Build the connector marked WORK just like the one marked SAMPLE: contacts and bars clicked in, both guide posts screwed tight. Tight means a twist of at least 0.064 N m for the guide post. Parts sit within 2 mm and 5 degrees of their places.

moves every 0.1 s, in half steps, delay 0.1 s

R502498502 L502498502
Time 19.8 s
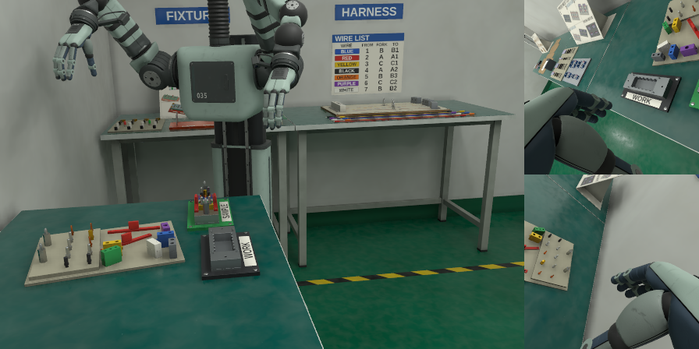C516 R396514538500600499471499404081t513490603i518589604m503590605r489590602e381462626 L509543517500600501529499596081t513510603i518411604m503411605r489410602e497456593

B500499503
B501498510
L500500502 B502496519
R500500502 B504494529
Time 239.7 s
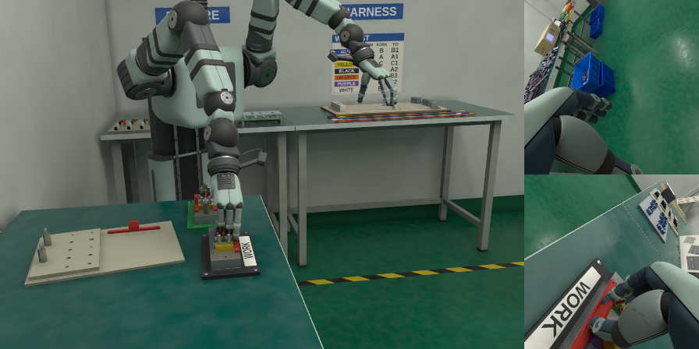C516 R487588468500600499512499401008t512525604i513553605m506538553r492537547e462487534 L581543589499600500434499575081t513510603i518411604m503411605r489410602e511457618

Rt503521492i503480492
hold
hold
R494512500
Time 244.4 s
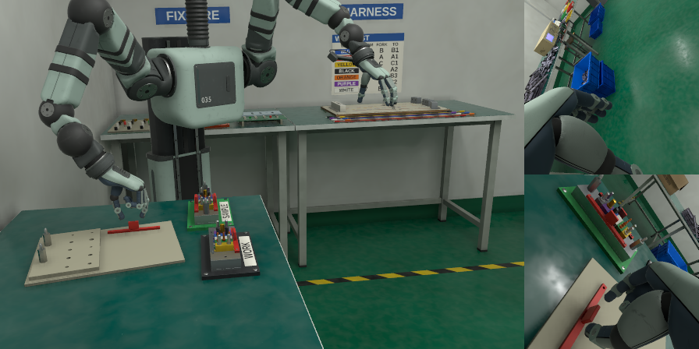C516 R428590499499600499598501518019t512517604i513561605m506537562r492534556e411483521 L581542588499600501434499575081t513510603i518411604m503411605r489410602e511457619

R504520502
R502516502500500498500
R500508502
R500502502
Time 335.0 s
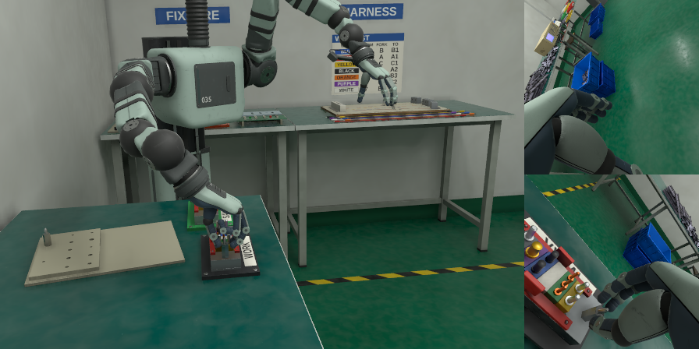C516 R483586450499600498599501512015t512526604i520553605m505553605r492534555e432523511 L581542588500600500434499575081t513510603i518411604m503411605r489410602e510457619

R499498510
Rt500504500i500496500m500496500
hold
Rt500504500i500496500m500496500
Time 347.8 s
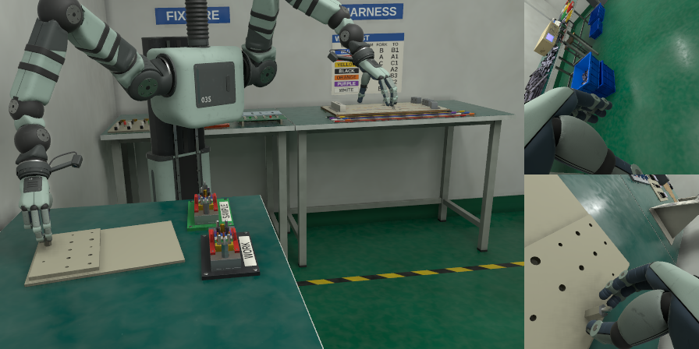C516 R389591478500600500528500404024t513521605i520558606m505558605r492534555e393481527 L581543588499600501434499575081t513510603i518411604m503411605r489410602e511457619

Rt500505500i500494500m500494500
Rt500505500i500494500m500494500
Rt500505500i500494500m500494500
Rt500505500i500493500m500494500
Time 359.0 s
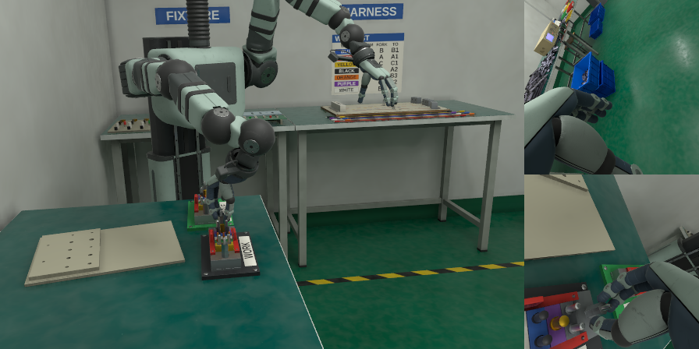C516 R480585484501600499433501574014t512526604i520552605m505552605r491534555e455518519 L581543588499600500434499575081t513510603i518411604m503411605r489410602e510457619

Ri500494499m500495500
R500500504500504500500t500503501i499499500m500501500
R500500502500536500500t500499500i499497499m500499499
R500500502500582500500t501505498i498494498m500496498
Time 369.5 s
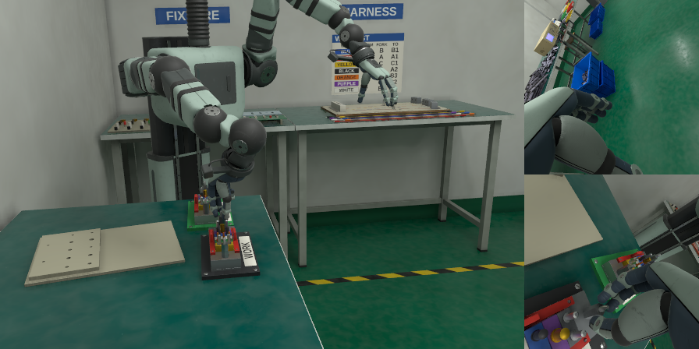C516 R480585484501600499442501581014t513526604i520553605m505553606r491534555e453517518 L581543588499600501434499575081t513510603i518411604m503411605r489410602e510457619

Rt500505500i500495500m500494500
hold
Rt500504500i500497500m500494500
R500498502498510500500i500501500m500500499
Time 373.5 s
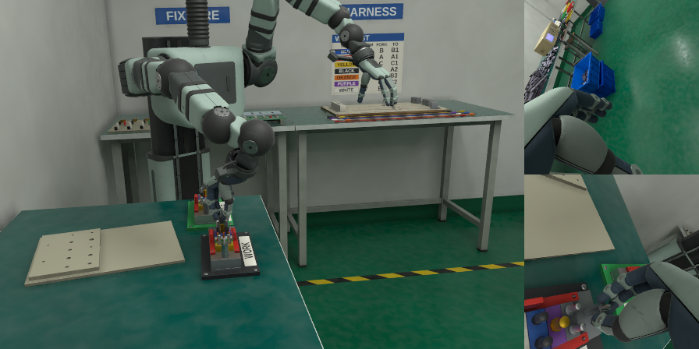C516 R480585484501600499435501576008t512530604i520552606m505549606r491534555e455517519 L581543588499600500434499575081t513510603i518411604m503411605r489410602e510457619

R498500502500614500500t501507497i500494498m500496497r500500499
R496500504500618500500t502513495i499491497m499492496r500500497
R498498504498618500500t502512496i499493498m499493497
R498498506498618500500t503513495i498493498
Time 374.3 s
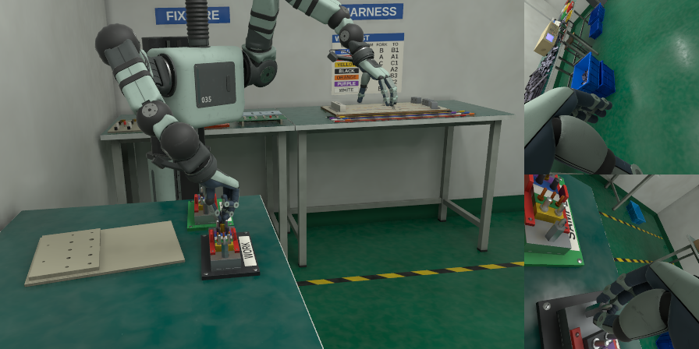C516 R479586483500600499586500551003t511532604i520550605m505544604r491534551e420495514 L581542588499600501434499575081t513510603i518411604m503411605r489410602e510457618

R502498508498618500500
R502498506498610500500t505515495r500501498e461476514
R502498506498570500500
R504498506500526500500
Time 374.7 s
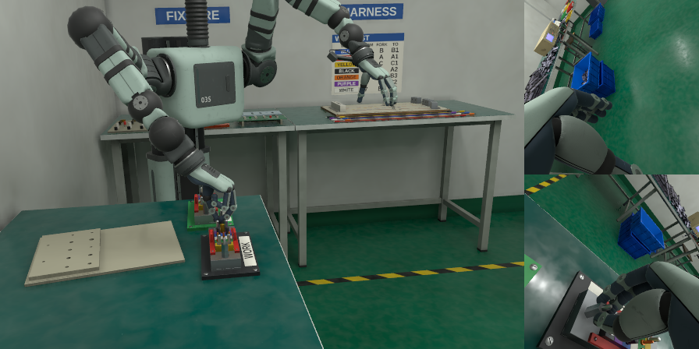C516 R478586484499600499598500480002t511531604i520549605m505543604r491535549e411489517 L581542588500600501434499575081t513510603i518411604m503411605r489410602e511457618

Rt505514494r500501499
hold
Rt504511496i499494498m500500499
R504496504500500500500t501504499i500498499m500499500
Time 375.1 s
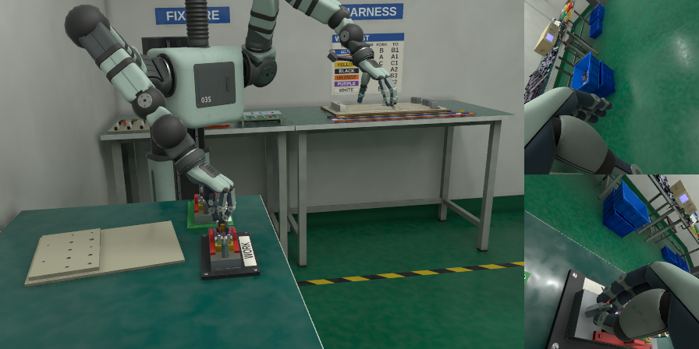C516 R478586484499600499595500468002t511532604i520550605m505544604r491536547e411489517 L581542588499600501434499575081t513510603i518411604m503411605r489410602e511457618

R504492504500494500500t500500501i500501500m500501500r500499501
R506486504500452500500t500499500
R504478504500406500500i500501500m500501500
R504476506500380498500t501500499i500501500m500502500
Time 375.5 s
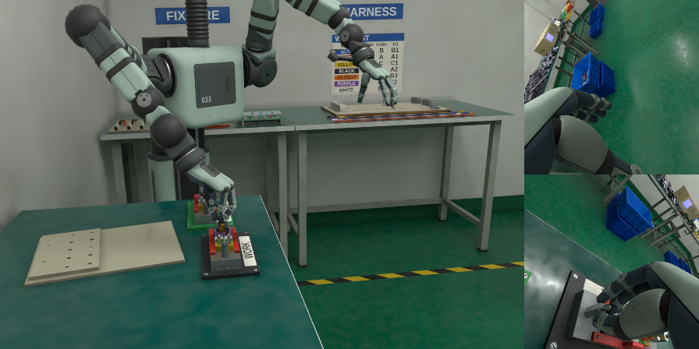C516 R479585484499600499598501479005t510530605i520551605m505544604r491535548e411489517 L581543588499600501434499575081t513510603i518411604m503411605r489410602e511457619

R502482506500374498500t501497500i500503500m500504500
R502490502500376500500t501496500m500506500r500500502
R502496500500378500500i500501500m500505501r500499503
R500498502500380502500t501498500m500504501r500499504
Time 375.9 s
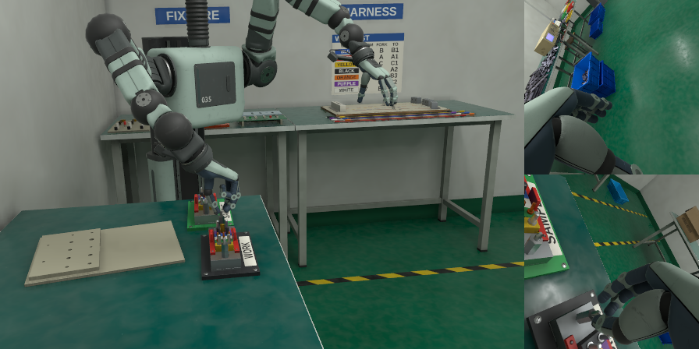C516 R480581484500600499571501570011t511527604i520554605m505549604r491535549e429499514 L581543588499600501434499575081t513510603i518411604m503411605r489410602e511457619

R498498504500380502500i500499500r500499504
R498502504500380500500r500500504
R500510504500380500500e583566518
R500518504500380502500m500501500
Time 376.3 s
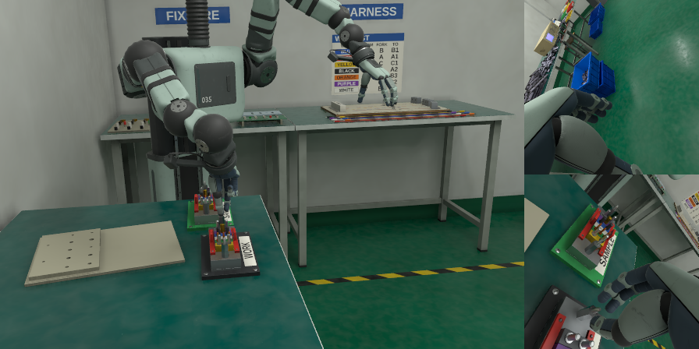C516 R480582484501600499491501600014t512526604i520553605m505552605r491534554e446512515 L581543588500600501434499575081t513510603i518411604m503411605r489410602e510457619

R500520504500390502500
R498512504500430502500
Rt501501500i500499500m500499500
Rt501504500i500501500m500496500
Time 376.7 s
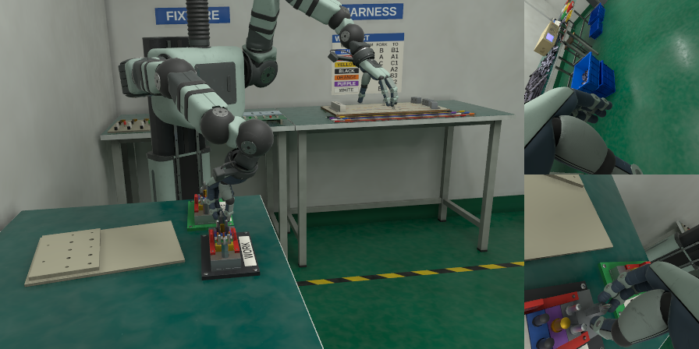C516 R480586484500600499434501575014t512526604i520553605m505553605r491534555e455518519 L581543588499600501434499575081t513510603i518411604m503411605r489410602e510457619

hold
Rm500496500
R498500504500510500500t500503500m500501500
R498500504500550500500t500503500
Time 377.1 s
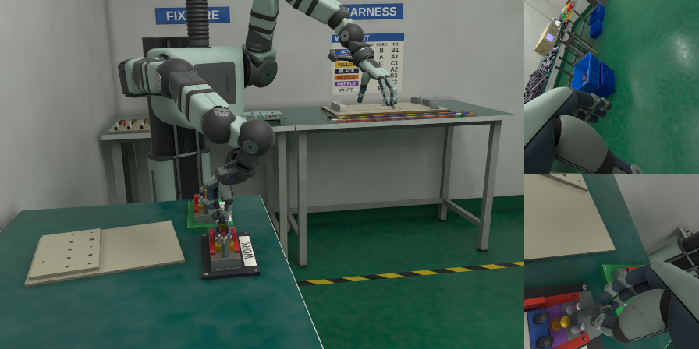C516 R480585484500600499433501574010t513530604i520554605m505550605r491534555e455518519 L581542588499600501434499575081t513510603i518411604m503411605r489410602e510457619

R498500504500594498500t500501500
R496498502500616498500t500503499i500498500m500497500
R496498504500618500500t501508497i499496499m500494499r500500498
R496498504500618500500t502514494i499493498m500492497
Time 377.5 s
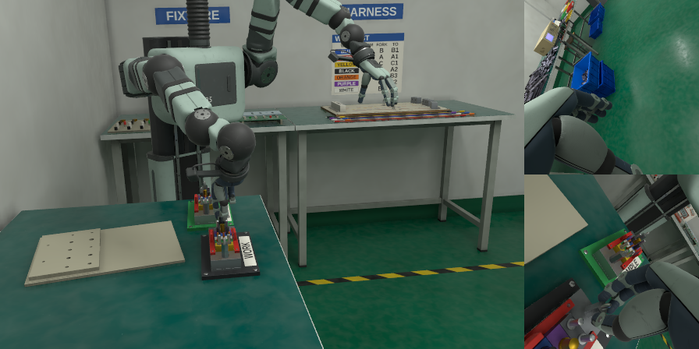C516 R480586484501600499483501599009t512530604i520554605m505550605r491534555e446514515 L581543588499600501434499575081t513510603i518411604m503411605r489410602e510457619

R498498506498620500500r500500498
R500498506498620500500t503513495i499494498r500500498
R498496508500616498500r500500498
R498496508500588498500t505512496m500497499r500500498
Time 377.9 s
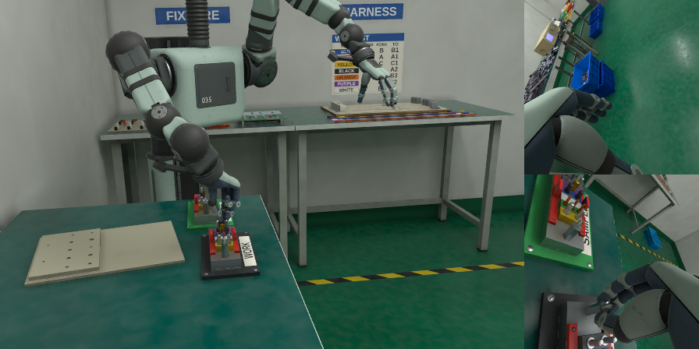C516 R479586483500600499572501569002t510533603i520550604m505545603r491534552e425498514 L581542588499600501434499575081t513510603i518411604m503411605r489410602e510457619

R500496508500558500500t506512496r500500498
R502496508500542500500r500500498
R502498508500540500500
R502498508500540500500r500501498
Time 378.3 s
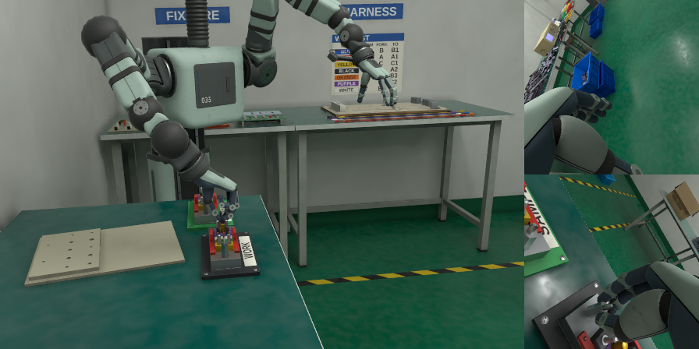C516 R479586483500600499594501535002t509533603i520550604m505544603r491534550e419494515 L581543588499600501434499575081t513510603i518411604m503411605r489410602e510457619

R502496508500544500500
R502498508500572500500e466486508
R504498508498592500500t507513495r500501498
R502496508498568500500
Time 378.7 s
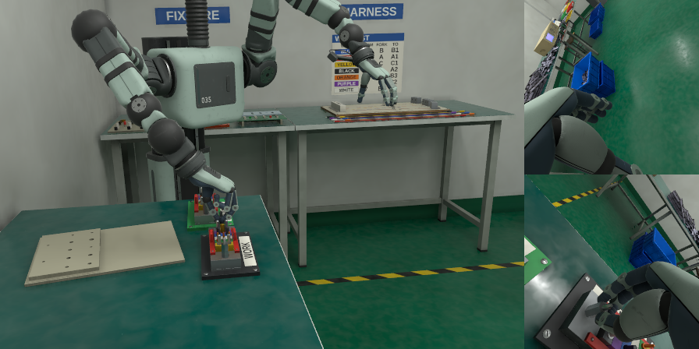C516 R478586483499600499600501497002t510533603i519550604m505544603r491535548e413491516 L581542588499600501434499575081t513510603i518411604m503411605r489410602e511457619

R504496506t506510497i499496499m500499500
R506494506t502503500i500498500r500500501
R506490506500492498500t500499500i500499500m500500499
R504484506500450498500i500501500m500501500r500499501
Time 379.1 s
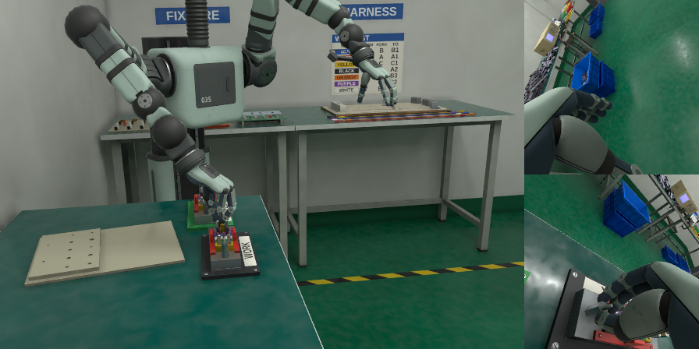C516 R478586483499600499595501468003t509532604i520551605m505544604r491536547e410489517 L581543588499600501434499575081t513510603i518411604m503411605r489410602e511457619

R504478506500406500500t500500499m500502500
R504474506500382500500t500500499i500502500
R504480506500378500500t500499500m500502500
R502490502500378500500t501497500i500501500m500503500r500500501
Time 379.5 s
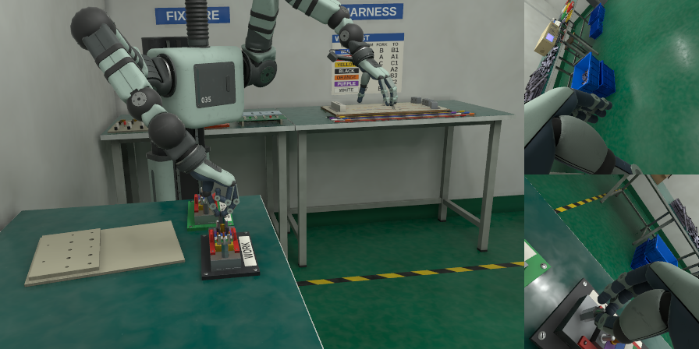C516 R479582484500600499597501523005t509531603i520552605m505546603r491535548e416491516 L581542588500600501434499575081t513510603i518411604m503411605r489410602e511457619

R500496502500378500500t502496501m500505501r500499504
R500498502502380500500m500505501r500499505
R500498504502380502500t502497501m500504501r500499505
R498504504500380502500i500500501r500500504
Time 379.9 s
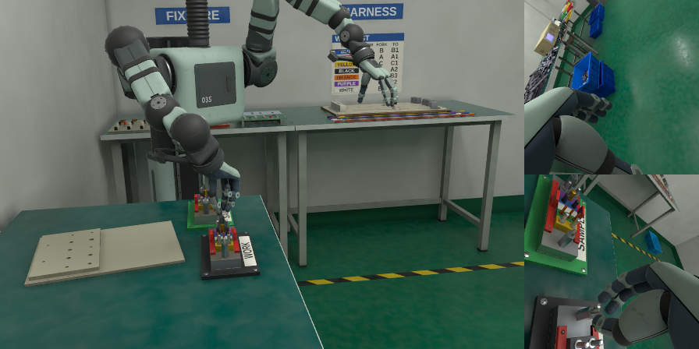C516 R480581484501600499534501594012t511528604i520553605m505551604r491534552e438506514 L581543588499600501434499575081t513510603i518411604m503411605r489410602e510457619

R500508504500382500500m500501501e581562518
R498516504500382500500
R500520504500390502500
R498514504500430502500
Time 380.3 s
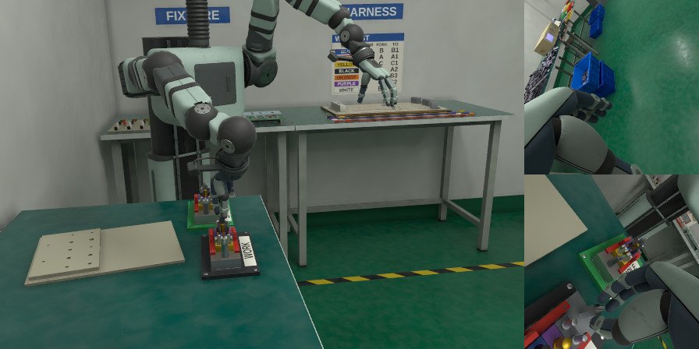C516 R480584484501600499459501591014t512526604i520553606m505552605r491534555e450515517 L581543588499600501434499575081t513510603i518411604m503411605r489410602e510457619

Rt501501500i500497500m500498500
Rt501504500i500498500m500495500
hold
Rt500504500m500495500
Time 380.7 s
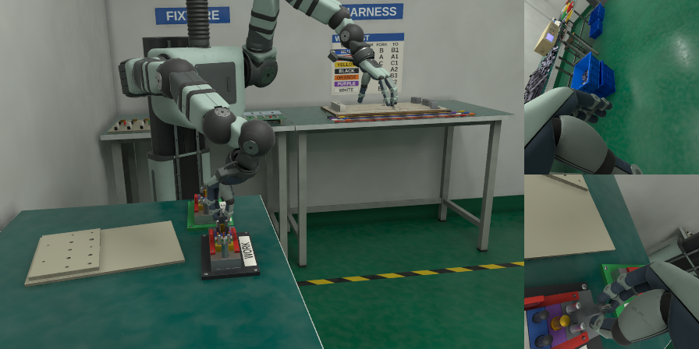C516 R480586484500600500433501574012t513527604i520552606m505551605r491534555e455518519 L581543588499600500434499575081t513510603i518411604m503411605r489410602e510457619

R500498502500510500500t500504500m500500499
R500498502498550500500t500501500i500497499m500498499
R498500504498594500500t500505498i499494498m500495498r500500499
R496498504500614498500t501509496i499492497m500493497r500500498
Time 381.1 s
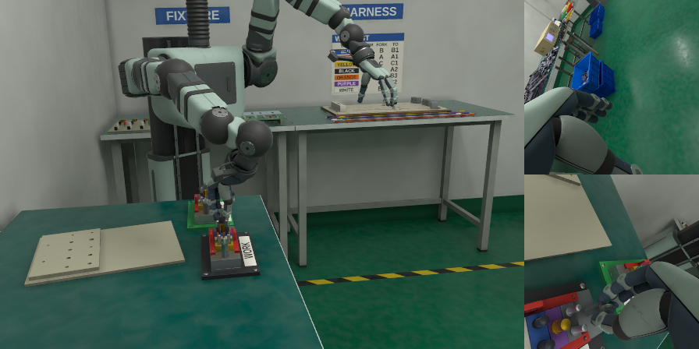C516 R480586484500600499453501588008t513530605i520552606m505549605r491534555e450516517 L581543588499600500434499575081t513510603i518411604m503411605r489410602e510457619

R496498504500618498500i499493498
R498498504500618500500t502511496r500500498
R498498504500620500500t502512496i499493498m500495498r500500498
R498498504498620500500t503514495r500500498
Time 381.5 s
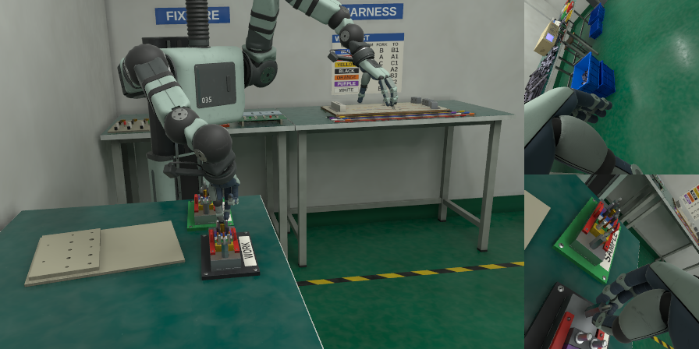C516 R480586484500600499526501596005t512530604i520549605m505546604r491534553e438508513 L581543588499600501434499575081t513510603i518411604m503411605r489410602e510457619

R498498506498620498500t503515495i498493498r500500498
R498498506498618498500r500500498
R500498506500618500500r500501498e421462514
R500498506500620500500
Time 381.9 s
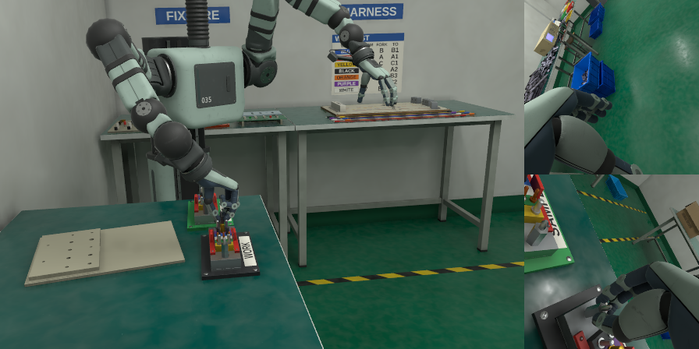C516 R479586483500600498591500541004t512531604i520549605m505546604r491534551e420495514 L581542588499600501434499575081t513510603i518411604m503411605r489410602e510457619

R502498506500612500500t504515494i499493497r500501498
R502498506500570500500
hold
Rr500501498
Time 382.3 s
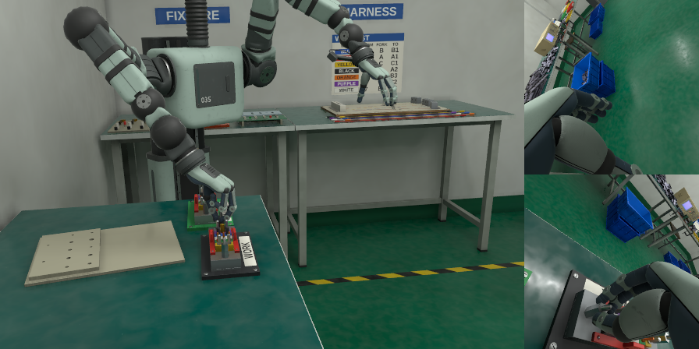C516 R478586483499600499595500468004t512531604i520549605m505546605r491536548e410490517 L581542588499600501434499575081t513510603i518411604m503411605r489410602e511457618

hold
Rt503511496i499495498m500497498r500500499
R504496506500500500500t501504499i500498499m500499499r500499501
R504492506500494500500t500499500i500501500m500501500
